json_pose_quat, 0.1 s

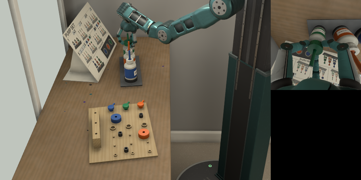R 201 -594 124, 4 -20 -98, 86 51 -7, 40, tips 0 -29 151, 24 14 151, -24 14 151. Base. Camera 1084 1072 1094, -40 -73 -56, -86 51 -5
{"arm": {"position": [0.201, -0.594, 0.124], "rotation": [0.067, 0.490, 0.866, -0.078], "gripper": 0.040, "thumb": [0.000, -0.029, 0.151], "index": [0.024, 0.014, 0.151], "middle": [-0.024, 0.014, 0.151]}, "base": [0.000, 0.000, 0.000]}

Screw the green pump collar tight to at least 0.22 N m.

{"arm": {"position": [0.200, -0.594, 0.125], "rotation": [0.059, 0.598, 0.794, -0.089], "gripper": 0.025, "thumb": [0.000, -0.015, 0.146], "index": [0.006, 0.004, 0.143], "middle": [-0.005, 0.003, 0.142]}}
